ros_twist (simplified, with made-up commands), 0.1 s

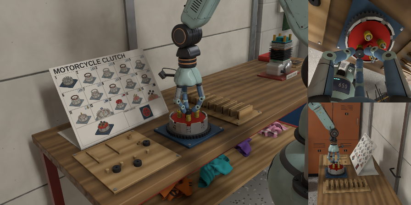R 411 25 948, 0 0 -100, -5 -100 0, 24, tips 0 -20 146, 18 10 146, -17 10 147. Base. Camera -214 694 1334, 72 -59 -37, -65 -75 -6

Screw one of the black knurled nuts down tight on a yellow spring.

twist: {linear: {x: 0.000, y: 0.000, z: 0.000}, angular: {x: -0.02, y: 0.04, z: 2.20}}
gripper: {position: 0.025}
thumb: {thumb_x: 0.000, thumb_y: 0.000, thumb_z: 0.000}
index: {index_x: 0.000, index_y: 0.000, index_z: 0.000}
middle: {middle_x: 0.000, middle_y: 0.000, middle_z: 0.000}
cmd_vel: {linear: {x: 0.000, y: 0.000}, angular: {z: 0.00}}
